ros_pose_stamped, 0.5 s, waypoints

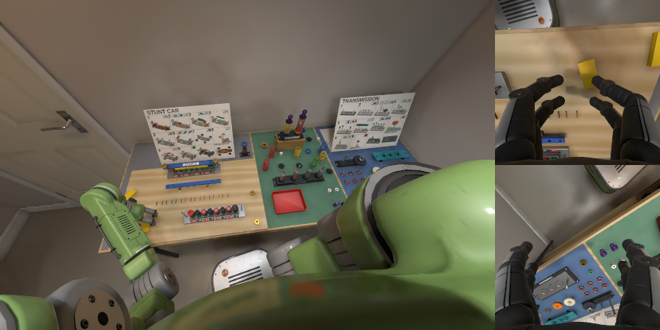R 112 -565 178, 0 0 -100, 68 73 0, 126, tips 18 -74 147, 18 74 147, -18 74 147, -18 -74 147. L 408 344 65, 0 -1 -100, 23 97 -1, 40, tips 19 28 147, 18 -28 147, -18 -28 147, -18 28 147. Base. Camera 99 -20 791, 52 -16 -84, -29 -96 0
right_pose: {position: {x: 0.1119, y: -0.5648, z: 0.1781}, orientation: {x: 0.367, y: 0.930, z: 0.000, w: 0.000}}
right_gripper: {position: 0.1261}
right_thumb: {thumb_x: 0.0184, thumb_y: -0.0738, thumb_z: 0.1467}
right_index: {index_x: 0.0184, index_y: 0.0736, index_z: 0.1467}
right_middle: {middle_x: -0.0184, middle_y: 0.0736, middle_z: 0.1467}
right_ring: {ring_x: -0.0184, ring_y: -0.0737, ring_z: 0.1467}
left_pose: {position: {x: 0.4077, y: 0.3437, z: 0.0649}, orientation: {x: -0.118, y: -0.993, z: 0.006, w: 0.001}}
left_gripper: {position: 0.0404}
left_thumb: {thumb_x: 0.0187, thumb_y: 0.0280, thumb_z: 0.1465}
left_index: {index_x: 0.0184, index_y: -0.0284, index_z: 0.1468}
left_middle: {middle_x: -0.0184, middle_y: -0.0279, middle_z: 0.1466}
left_ring: {ring_x: -0.0184, ring_y: 0.0278, ring_z: 0.1466}
base: {forward: 0.0000, left: 0.0000, turn_left: 0.000}

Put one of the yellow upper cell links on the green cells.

right_pose: {position: {x: 0.1118, y: -0.5650, z: 0.1780}, orientation: {x: 0.367, y: 0.930, z: 0.000, w: 0.000}}
left_pose: {position: {x: 0.4016, y: 0.3632, z: 0.0486}, orientation: {x: -0.099, y: -0.995, z: 0.002, w: 0.000}}
left_gripper: {position: 0.0403}
left_index: {index_x: 0.0184, index_y: -0.0281, index_z: 0.1461}
left_middle: {middle_x: -0.0184, middle_y: -0.0284, middle_z: 0.1465}
left_ring: {ring_x: -0.0184, ring_y: 0.0284, ring_z: 0.1465}
base: {forward: 0.0000, left: 0.0001, turn_left: 0.000}
